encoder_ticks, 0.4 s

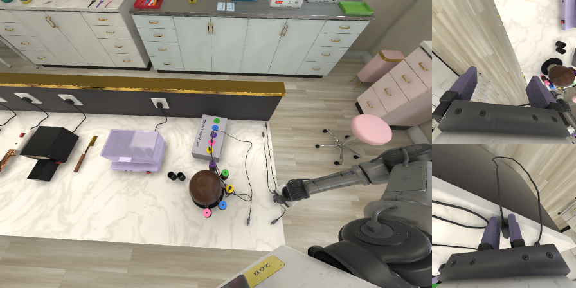R joints 20 75 -94 120 26 -41 -28, 144 -358 14, -2 12 -99, -98 -20 0, 20. L joints 32 113 -27 128 109 -84 51, 300 470 480, 0 0 -100, 42 -91 0, 94. Torso joints 573. Base. Head -26 64. Camera 216 -27 821, 40 -19 -90, -44 -90 0
2275,2898,975,3413,2344,1583,1725,20,2412,3330,1744,3506,3293,1096,2628,94,573,0,0,2048,1753,2775

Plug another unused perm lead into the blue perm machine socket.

2275,2898,976,3413,2344,1582,1725,0,2412,3330,1744,3506,3293,1095,2628,94,573,0,0,2048,1753,2775
